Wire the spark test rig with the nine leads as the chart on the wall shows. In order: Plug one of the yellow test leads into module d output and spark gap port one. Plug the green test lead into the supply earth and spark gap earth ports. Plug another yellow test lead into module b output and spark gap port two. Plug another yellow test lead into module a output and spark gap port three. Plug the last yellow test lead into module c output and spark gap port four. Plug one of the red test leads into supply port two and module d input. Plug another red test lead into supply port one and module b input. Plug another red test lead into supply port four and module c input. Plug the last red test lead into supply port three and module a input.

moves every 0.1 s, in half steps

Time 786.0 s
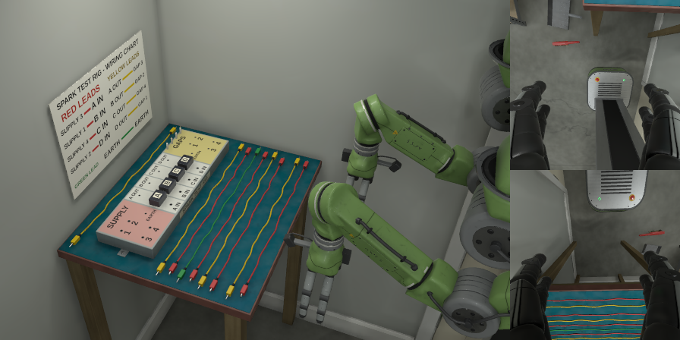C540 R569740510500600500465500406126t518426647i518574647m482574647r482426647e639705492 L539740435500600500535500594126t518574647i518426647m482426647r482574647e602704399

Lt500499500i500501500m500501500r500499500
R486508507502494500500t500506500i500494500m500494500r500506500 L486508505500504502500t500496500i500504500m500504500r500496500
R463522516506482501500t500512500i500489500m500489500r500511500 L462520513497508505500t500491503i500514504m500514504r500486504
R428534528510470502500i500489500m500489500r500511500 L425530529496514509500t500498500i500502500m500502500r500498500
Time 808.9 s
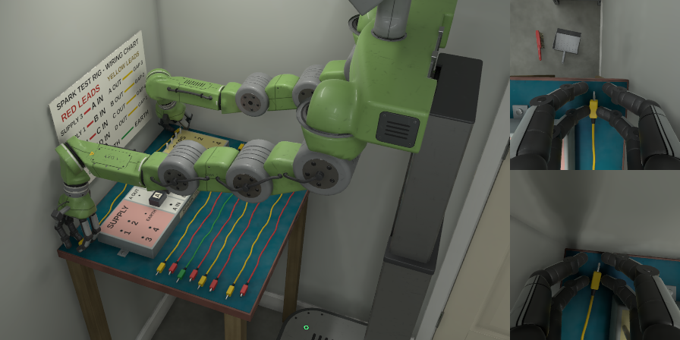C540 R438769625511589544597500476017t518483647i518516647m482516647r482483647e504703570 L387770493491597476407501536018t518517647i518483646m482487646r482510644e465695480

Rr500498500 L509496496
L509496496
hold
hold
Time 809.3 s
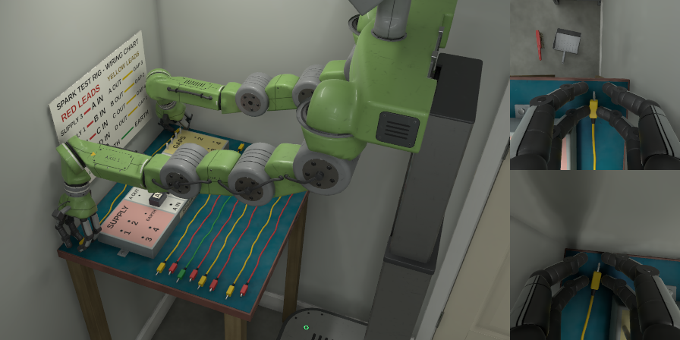C540 R438769625511589544597500476017t518483647i518516647m482516647r482483647e504703570 L388769493491597476407501536018t518517647i518483646m482487646r482510644e466696480

Rm500498500r500501500
Rm500485494r500515494
hold
hold
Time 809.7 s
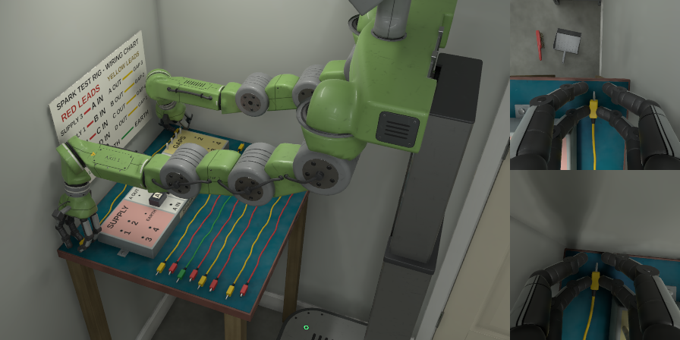C540 R438769625511589544597500476017t518483647i518516647m482512645r482488645e504703570 L388769493491597476407501536018t518517647i518483646m482487646r482510644e466696480

hold
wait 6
R505496497
R507496496
hold
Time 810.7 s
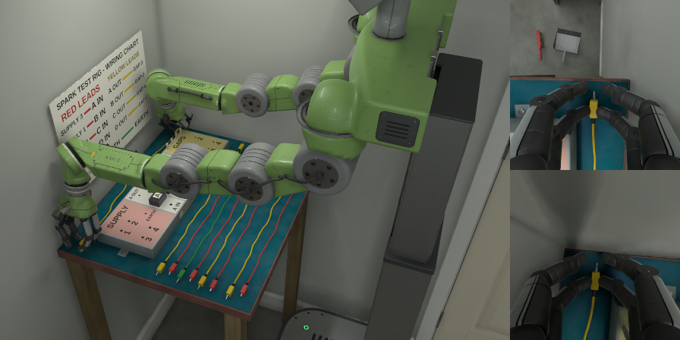C540 R439769625511589544597500476017t518483647i518516647m482512645r482488645e504704570 L388769493491597476407501536018t518517647i518483646m482487646r482510644e466696480

R505496497
hold
hold
R505488497 L507488498
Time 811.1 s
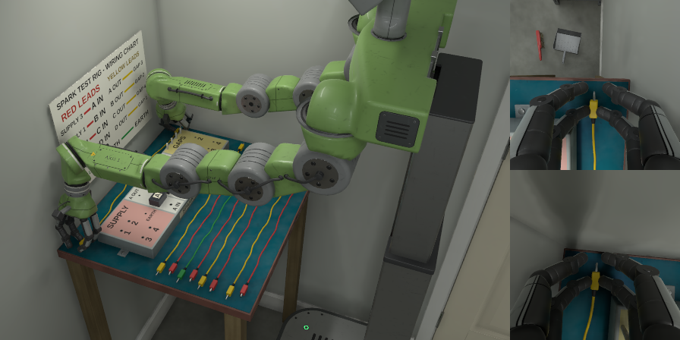C540 R439768625511589544597500476017t518483647i518516647m482512645r482488645e504704570 L388769492491597476407501536018t518517647i518483646m482487646r482510644e466696480

R505474495 L507474498
R508454494 L509454498
R510434494 L513434499
R510418494e498494500 L515418499
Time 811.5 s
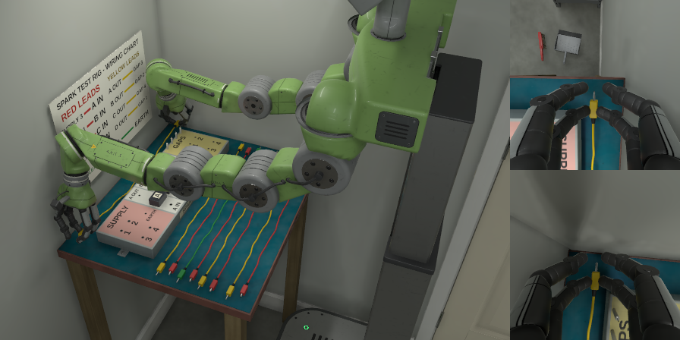C540 R440758624511589544597500476017t518483647i518516647m482512645r482488645e506704569 L389759493491597476407500536018t518517647i518483646m482487646r482509644e468698479

R510410492e496486499 L515410499e498488501
R520418486498506500500 L524418495500494500500
R531432481498512500500 L537430492500488500500
R548458472498524500500 L557456485500480498500
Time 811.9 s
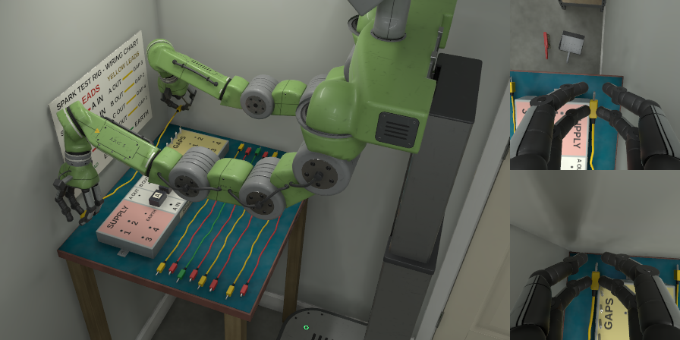C540 R444742621512589543596501471017t518483647i518516647m482512645r482488644e508704568 L395743492491597476405499531018t518517647i518483646m482487646r482509644e471698479

R561478467498534501500 L571478480499474498500
R564500464496538501500 L575502481499468498500
R560514463496540501500 L571514486500466498500
R552526463494540501500 L566526491500466498500
